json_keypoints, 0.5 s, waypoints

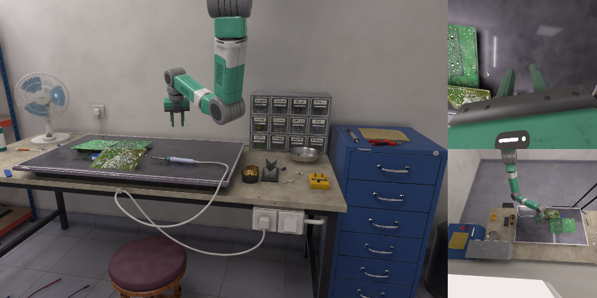R 504 45 915, 27 -6 -96, -22 -98 0, 32. Base. Camera -853 362 1236, 88 -35 -31, -37 -93 0
{"arm": {"points": [471.2, 52.5, 1030.3, 509.3, 70.5, 915.0, 498.0, 19.5, 915.1]}, "base": [0.0, 0.0, 0.000]}

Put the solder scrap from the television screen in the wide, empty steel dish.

{"arm": {"points": [475.6, 67.0, 1029.4, 510.0, 77.9, 913.4, 500.8, 40.8, 913.5]}, "base": [-0.4, -0.5, -0.001]}
